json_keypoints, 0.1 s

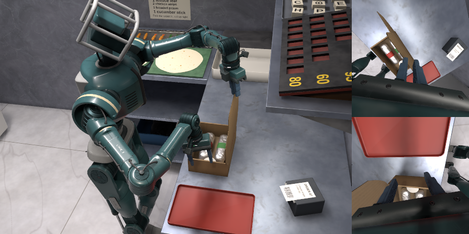R 423 -139 1016, 19 1 -98, -96 -18 -19, 66. L 529 71 1219, 16 0 -99, 69 -72 11, 14. Base. Camera 651 -1216 2128, -22 75 -62, 97 24 -6
{"right": {"points": [399.8, -140.1, 1134.0, 464.4, -130.8, 1024.4, 381.1, -146.7, 1008.0]}, "left": {"points": [509.2, 71.2, 1337.5, 540.6, 59.0, 1221.0, 517.1, 83.5, 1217.2]}, "base": [0.0, 0.0, 0.000]}

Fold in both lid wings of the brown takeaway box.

{"right": {"points": [408.4, -173.8, 1157.0, 480.4, -158.0, 1052.9, 400.4, -181.3, 1030.0]}, "left": {"points": [493.4, 70.6, 1320.2, 525.0, 58.1, 1203.8, 501.5, 82.6, 1199.8]}, "base": [-0.1, 0.2, 0.000]}
